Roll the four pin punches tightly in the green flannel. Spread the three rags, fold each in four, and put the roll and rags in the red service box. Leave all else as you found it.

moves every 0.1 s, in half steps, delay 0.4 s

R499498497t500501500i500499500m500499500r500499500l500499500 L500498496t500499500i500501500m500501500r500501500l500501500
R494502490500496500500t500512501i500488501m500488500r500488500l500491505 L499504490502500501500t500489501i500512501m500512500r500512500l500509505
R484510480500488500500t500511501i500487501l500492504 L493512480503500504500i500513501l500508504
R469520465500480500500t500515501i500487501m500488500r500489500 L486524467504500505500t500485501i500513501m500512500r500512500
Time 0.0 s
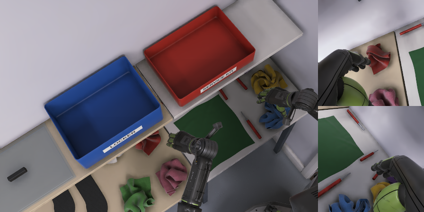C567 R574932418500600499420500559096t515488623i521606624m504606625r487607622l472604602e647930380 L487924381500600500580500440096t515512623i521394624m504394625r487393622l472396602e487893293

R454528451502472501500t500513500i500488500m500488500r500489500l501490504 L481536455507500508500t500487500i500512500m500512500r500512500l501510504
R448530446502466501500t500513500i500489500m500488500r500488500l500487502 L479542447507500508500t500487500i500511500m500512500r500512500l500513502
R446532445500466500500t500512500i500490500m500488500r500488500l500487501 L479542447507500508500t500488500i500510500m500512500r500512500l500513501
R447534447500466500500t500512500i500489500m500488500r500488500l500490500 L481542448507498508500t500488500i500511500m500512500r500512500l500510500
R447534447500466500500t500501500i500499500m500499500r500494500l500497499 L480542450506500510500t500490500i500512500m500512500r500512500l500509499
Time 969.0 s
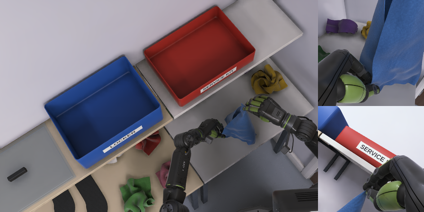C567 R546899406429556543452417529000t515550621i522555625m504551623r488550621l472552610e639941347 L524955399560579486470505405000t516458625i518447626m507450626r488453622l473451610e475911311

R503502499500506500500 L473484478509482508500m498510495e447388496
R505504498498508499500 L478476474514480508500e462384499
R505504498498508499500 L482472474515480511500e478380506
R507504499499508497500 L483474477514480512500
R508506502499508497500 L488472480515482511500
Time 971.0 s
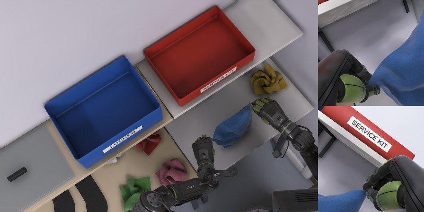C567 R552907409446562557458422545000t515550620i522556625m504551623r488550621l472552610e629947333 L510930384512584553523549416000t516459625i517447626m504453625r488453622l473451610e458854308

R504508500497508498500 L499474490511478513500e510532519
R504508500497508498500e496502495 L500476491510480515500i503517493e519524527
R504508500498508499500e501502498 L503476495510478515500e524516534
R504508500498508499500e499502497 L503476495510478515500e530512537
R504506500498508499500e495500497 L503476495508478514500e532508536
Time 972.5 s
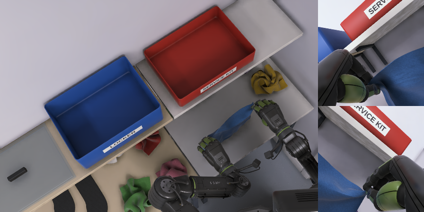C567 R555914411460567562464426556000t515550620i522556625m504551623r488550621l472552610e628947329 L507914381460567563536574444000t516459626i517447626m504454625r488453622l473451610e469867322

hold
hold
hold
hold
hold
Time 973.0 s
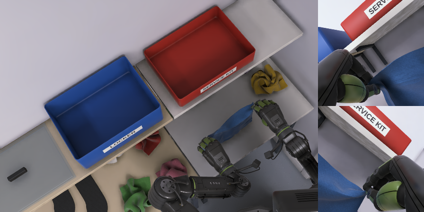C567 R555914411459567562464426556000t515550620i522556625m504551623r488550621l472552610e628947329 L507914380460567563536574444000t516459626i517447626m504454625r488453622l473451610e469867322

Le497512498
Le487538486
Le480564475
Le475574467
L497498496e483578465
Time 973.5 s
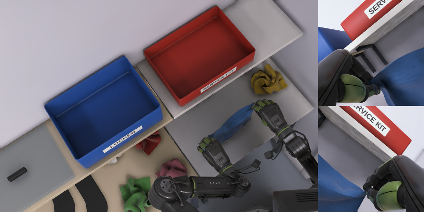C567 R555914411459567562464426556000t515550620i522556625m504551623r488550621l472552610e628947329 L507914380460567563536574444000t516459626i517447626m504454625r488453622l473451610e469867322

Le490580465
L499498497e496574466
Le502574464
L499500497500500500500e509576464
Le513574464
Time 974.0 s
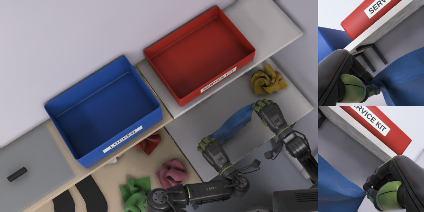C567 R555914411459567562464426556000t515550620i522556625m504551623r488550621l472552610e628947329 L507914380460567562536574444000t516459626i517447626m504454625r488453622l473451610e464883316

Le519574462
Le525572464
L499498497e526562466
L499498497502500501500e518536480
L501498498
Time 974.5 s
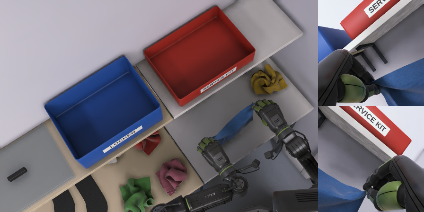C567 R555914411459567562464426556000t515550620i522556625m504551623r488550621l472552610e628947329 L507914380460567562536574443000t516459626i517447626m504454625r488453622l473451610e465904306

hold
L501500498500500500500
L501498498
hold
hold
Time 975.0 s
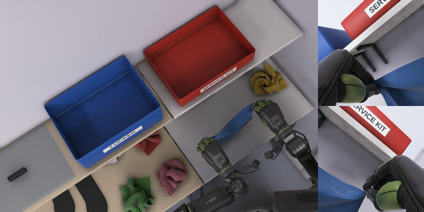C567 R555914411459567562464426556000t515550620i522556625m504551623r488550621l472552610e628947329 L507914380460567563536575444000t516459626i517447626m504454625r488453622l473451610e470916299

B493500500
B479500500
B464500500
B454500500
B452500500
B459500500
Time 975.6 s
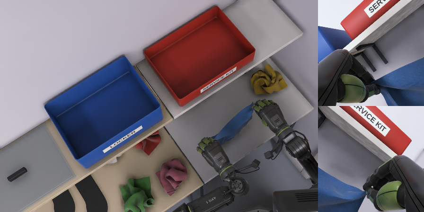C567 R555914411459567562464426556000t515550620i522556625m504551623r488550621l472552610e629947329 L507914380460567563536574444000t516459626i517447626m504454625r488453622l473451610e470916299

B472500500
hold
hold
hold
hold
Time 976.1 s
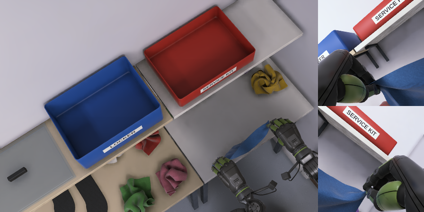C567 R569913389459566563465425556000t515550620i522556625m504551623r488550621l472552610e641947309 L522913359460566563536575444000t516459626i517447626m504454625r488453622l473451610e483916280

hold
hold
hold
hold
hold
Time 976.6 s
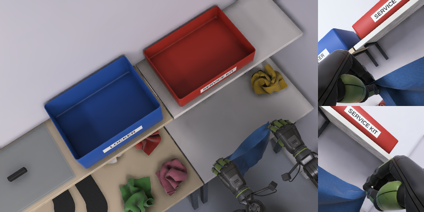C567 R568914390460567562464426557000t515550620i522556625m504551623r488550621l472552610e642947308 L521914360460567562536574444000t516459626i517447626m504454625r488453622l473451610e484916278

hold
hold
hold
hold
hold
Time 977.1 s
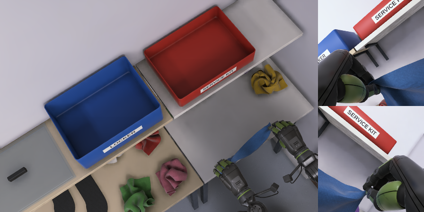C567 R569914389459567562464426556000t515550620i522556625m504551623r488550621l472552610e642947308 L522914358460567563536574444000t516459626i517447626m504454625r488453622l473451610e484916278

hold
hold
hold
hold
R502512497497500498500e516496504 L502512497497500498500
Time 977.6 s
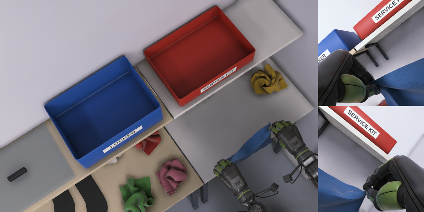C567 R569914389459567562464426556000t515550620i522556625m504551623r488550621l472552610e642947308 L522914358460567563536574444000t516459626i517447626m504454625r488453622l473451610e484916278

R505530496493500496500e532494504 L501530494493500496500
R507548495490500494500e532494495 L500546491490500494500
R508560493489500491500 L501558489487500490500
R508564493487500490500 L502564488487500490500
R508566493485502489500 L501566489486500492500e502514480
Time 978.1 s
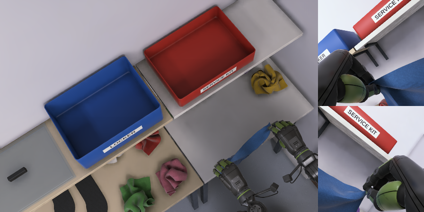C567 R569914389459567562464426557000t515550620i522556625m504551623r488550621l472552610e644947308 L522914359460567562536574444000t516459626i517447626m504454625r488453622l473451610e484917277

R507568495485502489500 L500566491486500492500
R504568497486500492500 L499566493487500490500
R504568497486500492500t503515492 L500566496487500490500
R503568499487500490500 L499566497486500492500e504510489
R500566500489500491500 L499566497489500491500e503508490
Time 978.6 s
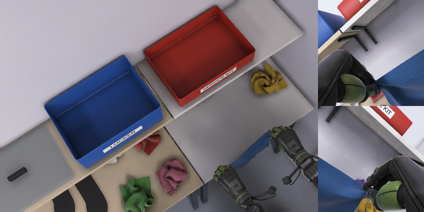C567 R571932387466577553458437565000t515551620i522556625m504551623r488550621l472552610e650946304 L522931356465577553542563435000t516459626i517447626m504453625r488453622l473451610e485921272

R500568500488500493500 L498566499489500491500e506510490
R500568500488500493500 L500566500488500493500e508510491
R500564500489500491500 L500562500490500494500e508510493
R500552500492500493500 L501552498492500493500e506508494
R500536500493500496500 L501536498494500494500
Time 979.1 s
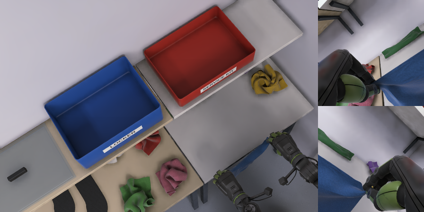C567 R572952387473586543454449572000t515551620i522556625m504551623r488550621l472552610e652945301 L522951355472586543547551428000t516459625i517447626m504453625r488453622l473451610e487925268

R501516498 L501516498
R501502498
hold
R501498498
hold
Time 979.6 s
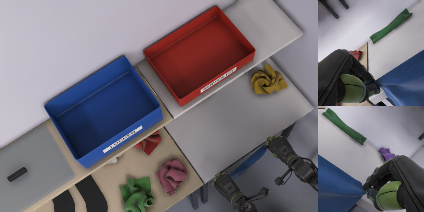C567 R572968387478591535451459577000t515551620i522556625m504551623r488550621l472552610e651945302 L522967355478591535550541424000t516458625i517446626m504453625r488453622l473451610e489927266

hold
hold
hold
hold
R494502506499500497500 L494502506498502499500
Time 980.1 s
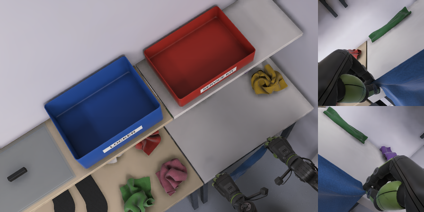C567 R572969387478591534451459577000t515551620i522556625m504551623r488550621l472552610e651945302 L522967355478591535550541423000t516458625i517446626m504453625r488453622l473451610e489928266

R488506516 L488506516497502498500
R483510527497500498500 L481512526495500497500
R479514534495500497500 L479516534495500497500
R477516537493500496500 L475514536495500497500
R477514537494502494500 L475512536495500497500
R477508537496502495500 L475510536493500496500e499486527
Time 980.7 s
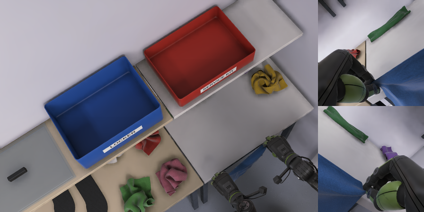C567 R571969389479592534450460577000t515551620i522556625m504551623r488550621l472552610e649946304 L521968357479592533549540423000t516458625i517446626m504453625r488453622l473451610e489927267

R475506536495500497500 L477506537493500496500e498482529
R474502538493500496500 L477504537493500496500
R475500541493500496500 L474500538494500494500
R473500540493500496500 L474500538494500494500
R476498539494500494500 L474498538495500497500
